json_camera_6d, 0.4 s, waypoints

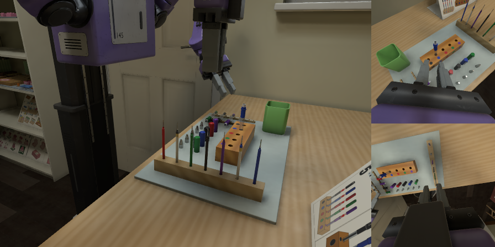R 52 -112 446, -2 93 37, -42 33 -85, 20. L 135 -106 760, 37 86 -35, -92 29 -26, 23. Base. Camera 333, 2 -93 -37
{"right": {"position": [0.052, -0.112, 0.446], "rotation": [0.908, 0.175, -0.381, -0.419, 0.328, -0.847], "gripper": 0.020}, "left": {"position": [0.135, -0.106, 0.760], "rotation": [0.120, -0.413, -0.903, -0.921, 0.294, -0.257], "gripper": 0.023}, "base": [0.000, 0.000, 0.000]}

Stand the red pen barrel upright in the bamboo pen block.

{"right": {"position": [0.051, -0.112, 0.446], "rotation": [0.908, 0.175, -0.382, -0.419, 0.328, -0.847], "gripper": 0.020}, "left": {"position": [0.154, -0.097, 0.784], "rotation": [-0.098, 0.065, -0.993, -0.978, 0.177, 0.108], "gripper": 0.023}, "base": [0.000, 0.000, 0.000]}
